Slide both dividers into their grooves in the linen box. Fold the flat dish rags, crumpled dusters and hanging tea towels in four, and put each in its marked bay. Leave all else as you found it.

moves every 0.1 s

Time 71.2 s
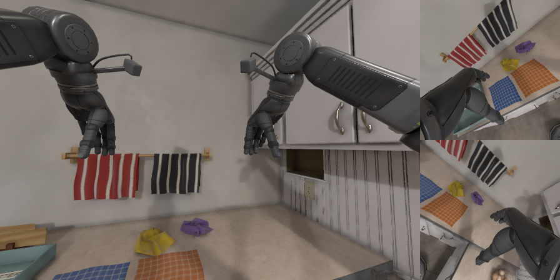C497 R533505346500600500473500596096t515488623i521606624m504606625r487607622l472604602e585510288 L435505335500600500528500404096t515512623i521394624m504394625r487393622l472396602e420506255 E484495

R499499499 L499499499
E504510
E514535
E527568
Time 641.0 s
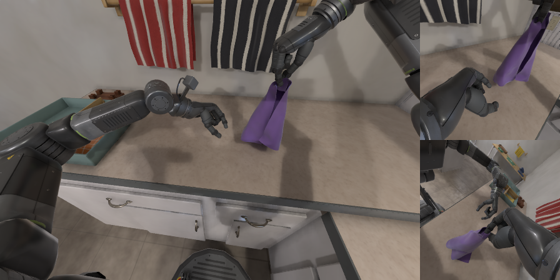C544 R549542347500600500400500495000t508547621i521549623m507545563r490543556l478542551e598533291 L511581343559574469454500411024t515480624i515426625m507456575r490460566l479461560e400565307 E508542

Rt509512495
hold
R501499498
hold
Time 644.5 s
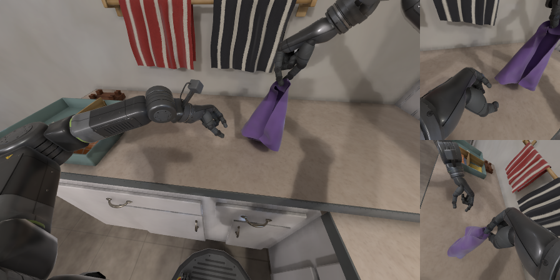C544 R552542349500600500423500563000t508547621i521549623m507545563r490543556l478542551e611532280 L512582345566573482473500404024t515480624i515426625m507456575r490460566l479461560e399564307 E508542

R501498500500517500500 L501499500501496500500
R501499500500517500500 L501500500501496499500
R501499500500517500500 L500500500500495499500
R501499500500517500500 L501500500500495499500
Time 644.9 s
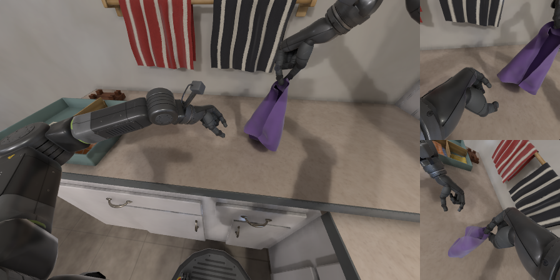C544 R552542349500600500437500578000t508547620i521549623m507545563r490543556l478542551e612529278 L512582345568572485478501402024t515480624i515426625m507456575r490460566l479461560e399565307 E508542

R501498500500517500500 L501499499500495499500
R501499500500516500500 L501500499500496500500
R501499500501516499500e498489496 L501500500500496500500
R501499500501517499500 L501500500500496500500
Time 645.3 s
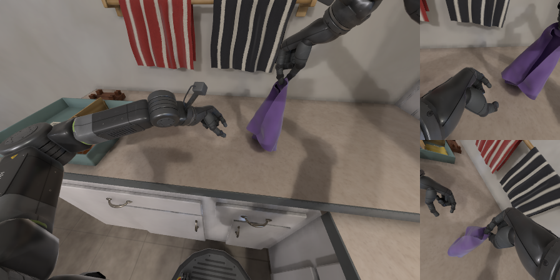C544 R553542350500600500458500591000t508547620i521549623m507545563r490543556l478542551e612527276 L513582346569572490485500401024t515480624i515426625m507456575r490460566l479461560e400565307 E508542

R501498500500517500500 L501500500500496499500
R500499500500517500500 L501500499500496499500
R501499501500517500500 L502500500500495499500
R500499500500517500500 L502499500500495499500
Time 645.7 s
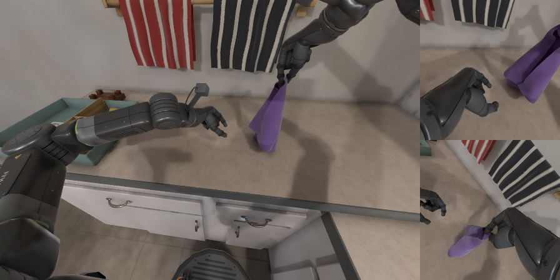C544 R553542350500600500480500598000t508547620i521548623m507545563r490543556l478542551e611523276 L513583346570571494491501400024t515480624i515426625m507456575r490460566l479461560e401566308 E508542

R500498500500517500500 L502499499500496500500
R500499500500517499500 L501500499500496500500
R501498500501517499500 L501500500500496499500
R501499500500517500500 L501500500500496499500
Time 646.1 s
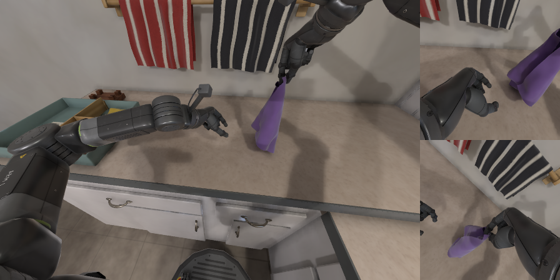C544 R553542351501600500500500600000t508548620i521548623m507545563r490543556l478542551e608520276 L514583347571571497496500400024t515480624i515426625m507456575r490460566l479461560e403567309 E508542

R500499500500517500500 L502499500500496500500
R500499500500517500500e490490502 L502499499500496500500
R501499500500516500500 L501500499500496500500
R501499500500514500500 L501500499500496499500
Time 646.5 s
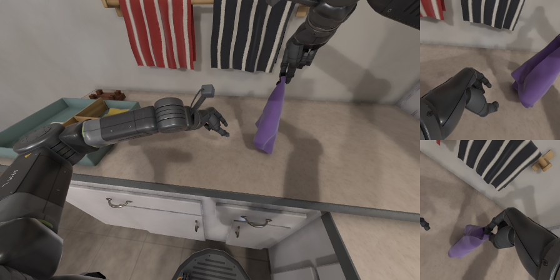C544 R554542351500600500525500597000t508548620i521548623m507545563r490543556l478542551e605517277 L514583347571570501502500400024t515480624i515426625m507456575r490460566l479461560e404567310 E508542

R500499500500512500500
R500498499500509499500 L501499500500498500500
hold
R500499498500502500500 L501499499
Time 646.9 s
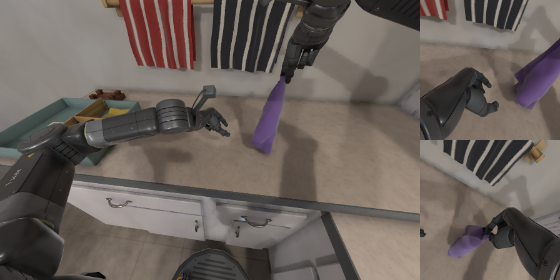C544 R554542351501600500537500593000t508548620i521548623m507545563r490543556l478542551e602515278 L515583347571570503505500400024t515480624i515426625m507456575r490460566l479461560e405568310 E508542

hold
R500499499
hold
hold
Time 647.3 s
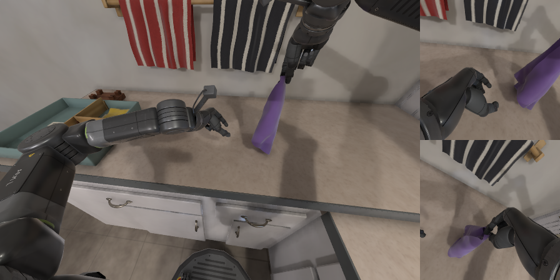C544 R554542351500600500538500593000t508548620i521548623m507545563r490543556l478542551e602516278 L515583347571570503505500400024t515480624i515426625m507456575r490460566l479461560e405568310 E508542

hold
hold
hold
hold
hold
